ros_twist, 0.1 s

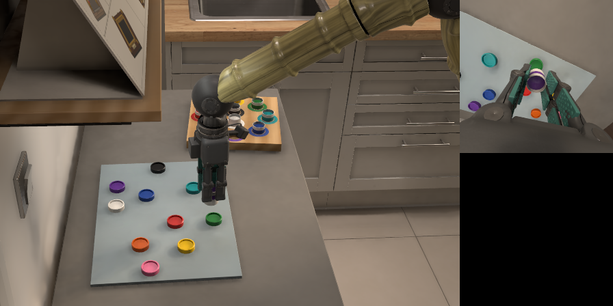R 731 -360 967, 0 0 -100, 9 100 0, 31. Camera 1084 715 1833, -28 -78 -56, -95 32 3

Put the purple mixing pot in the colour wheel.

twist: {linear: {x: -0.108, y: -0.200, z: 0.001}, angular: {x: -0.01, y: 0.02, z: -0.11}}
gripper: {position: 0.000}
